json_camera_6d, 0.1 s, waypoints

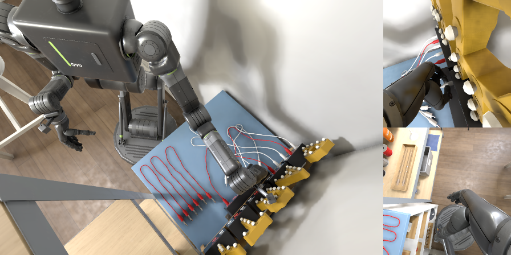R -467 61 838, 66 37 65, -70 62 36, 96, tips 15 -12 123, 21 106 124, 4 106 125, -13 107 122, -28 104 102. L 283 241 815, 17 63 76, -68 63 -37, 0, tips 17 -37 106, 19 -56 108, 6 -45 62, -10 -43 56, -22 -42 51. Base. Camera 940, 3 -35 -94
{"right": {"position": [-0.467, 0.061, 0.838], "rotation": [0.271, 0.692, -0.669, -0.697, 0.621, 0.360], "gripper": 0.096, "thumb": [0.015, -0.012, 0.123], "index": [0.021, 0.106, 0.124], "middle": [0.004, 0.106, 0.125], "ring": [-0.013, 0.107, 0.122], "little": [-0.028, 0.104, 0.102]}, "left": {"position": [0.283, 0.241, 0.815], "rotation": [0.711, 0.453, -0.537, -0.681, 0.635, -0.366], "gripper": 0.000, "thumb": [0.017, -0.037, 0.106], "index": [0.019, -0.056, 0.108], "middle": [0.006, -0.045, 0.062], "ring": [-0.010, -0.043, 0.056], "little": [-0.022, -0.042, 0.051]}, "base": [0.000, 0.000, 0.000]}

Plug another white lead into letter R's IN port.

{"right": {"position": [-0.467, 0.060, 0.838], "rotation": [0.271, 0.692, -0.669, -0.697, 0.621, 0.359], "gripper": 0.096, "thumb": [0.015, -0.012, 0.123], "index": [0.021, 0.106, 0.124], "middle": [0.004, 0.106, 0.125], "ring": [-0.013, 0.107, 0.122], "little": [-0.028, 0.104, 0.102]}, "left": {"position": [0.283, 0.240, 0.815], "rotation": [0.708, 0.452, -0.543, -0.684, 0.632, -0.364], "gripper": 0.004, "thumb": [0.017, -0.033, 0.106], "index": [0.019, -0.060, 0.108], "middle": [0.006, -0.045, 0.062], "ring": [-0.010, -0.044, 0.055], "little": [-0.022, -0.042, 0.051]}, "base": [0.000, 0.000, -0.001]}
